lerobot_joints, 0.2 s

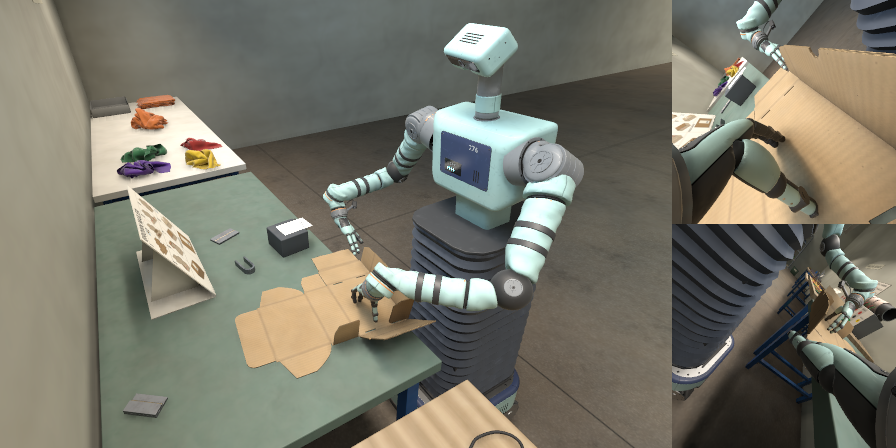R joints -10 37 3 102 107 -95 -52, 287 -325 761, 1 7 -100, 20 98 7, 26, tips 47 87 63, 22 121 81, 5 129 85. L joints 41 26 -47 83 92 -74 -28, 436 27 794, 0 -1 -100, 0 100 -1, 81, tips 12 7 104, 18 -86 105, 3 -88 105. Torso joints 284. Base. Camera 907 751 1576, -41 -77 -50, -87 49 -4
{"right_j1.pos": -9.7, "right_j2.pos": 37.3, "right_j3.pos": 3.5, "right_j4.pos": 102.3, "right_j5.pos": 106.6, "right_j6.pos": -95.5, "right_j7.pos": -52.3, "right_grip.pos": 32, "right_thumb_x.pos": 46.6, "right_thumb_y.pos": 86.9, "right_thumb_z.pos": 62.8, "right_index_x.pos": 22.3, "right_index_y.pos": 121.3, "right_index_z.pos": 80.8, "right_middle_x.pos": 5.3, "right_middle_y.pos": 129.0, "right_middle_z.pos": 85.4, "left_j1.pos": 41.1, "left_j2.pos": 26.3, "left_j3.pos": -47.2, "left_j4.pos": 83.4, "left_j5.pos": 91.6, "left_j6.pos": -73.7, "left_j7.pos": -27.6, "left_grip.pos": 100, "left_thumb_x.pos": 12.1, "left_thumb_y.pos": 6.5, "left_thumb_z.pos": 104.4, "left_index_x.pos": 17.7, "left_index_y.pos": -85.5, "left_index_z.pos": 105.3, "left_middle_x.pos": 2.5, "left_middle_y.pos": -88.1, "left_middle_z.pos": 104.6, "t1.pos": 283.8, "forward.pos": 0.0, "left.pos": 0.0, "turn_left.pos": 0.0}

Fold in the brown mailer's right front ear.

{"right_j1.pos": -7.1, "right_j2.pos": 38.2, "right_j3.pos": 2.3, "right_j4.pos": 99.8, "right_j5.pos": 108.1, "right_j6.pos": -96.7, "right_j7.pos": -53.1, "right_grip.pos": 31, "right_thumb_x.pos": 46.5, "right_thumb_y.pos": 87.4, "right_thumb_z.pos": 63.4, "right_index_x.pos": 22.3, "right_index_y.pos": 122.5, "right_index_z.pos": 79.9, "right_middle_x.pos": 3.3, "right_middle_y.pos": 129.2, "right_middle_z.pos": 85.2, "left_j1.pos": 39.9, "left_j2.pos": 27.2, "left_j3.pos": -47.4, "left_j4.pos": 85.7, "left_j5.pos": 88.9, "left_j6.pos": -72.6, "left_j7.pos": -24.2, "left_grip.pos": 99, "left_thumb_x.pos": 12.9, "left_thumb_y.pos": 6.9, "left_thumb_z.pos": 104.7, "left_index_x.pos": 17.7, "left_index_y.pos": -85.6, "left_index_z.pos": 105.2, "left_middle_x.pos": 2.9, "left_middle_y.pos": -84.6, "left_middle_z.pos": 105.7, "t1.pos": 283.7, "forward.pos": 0.0, "left.pos": 0.1, "turn_left.pos": 0.0}
